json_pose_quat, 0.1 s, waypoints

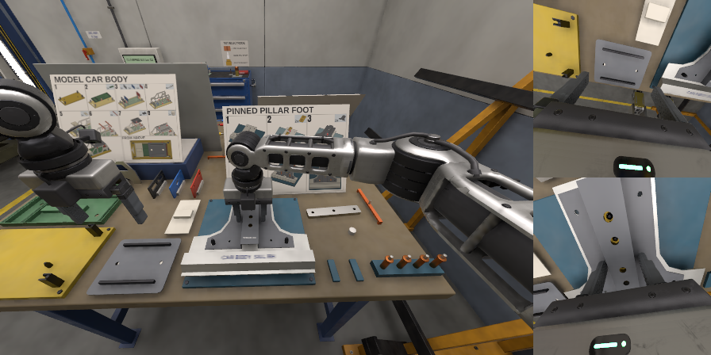R 436 43 58, 0 0 -100, 3 -100 0, 56. L 350 310 166, 0 0 -100, 0 -100 0, 110. Base. Head 0 39. Camera 126 0 447, 78 0 -63, 0 -100 0
{"right": {"position": [0.436, 0.043, 0.058], "rotation": [0.001, -1.000, -0.014, -0.001], "gripper": 0.056}, "left": {"position": [0.350, 0.310, 0.166], "rotation": [0.000, -1.000, 0.000, 0.001], "gripper": 0.110}, "base": [0.000, 0.000, 0.000], "head": [0.001, 0.680]}

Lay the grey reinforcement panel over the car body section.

{"right": {"position": [0.436, 0.043, 0.057], "rotation": [0.001, -1.000, -0.014, -0.002], "gripper": 0.059}, "left": {"position": [0.350, 0.309, 0.166], "rotation": [-0.001, -1.000, -0.001, 0.000]}, "base": [0.000, 0.000, -0.001], "head": [-0.005, 0.677]}
